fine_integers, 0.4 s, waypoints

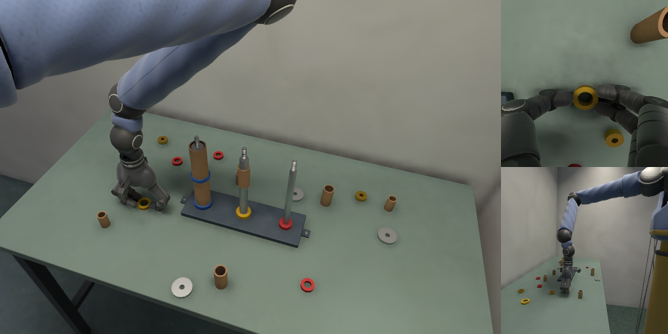R 375 -609 2, 1 1 -100, 87 49 1, 32, tips 0 -28 158, 15 26 159, -15 27 159. Base. Camera -330 -358 859, 51 -49 -71, -68 -74 2
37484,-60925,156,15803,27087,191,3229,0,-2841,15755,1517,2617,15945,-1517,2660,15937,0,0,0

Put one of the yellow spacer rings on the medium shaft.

37483,-60973,3577,15799,27085,199,1709,0,-2505,15683,1517,2421,15870,-1517,2385,15862,-2,-3,0
